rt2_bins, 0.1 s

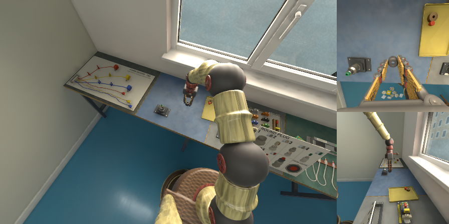R 609 314 153, 0 -1 -100, 11 -99 1, 31. Camera 39 223 1050, 42 19 -89, 41 -91 0

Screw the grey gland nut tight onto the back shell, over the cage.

0 119 147 128 128 128 142 213
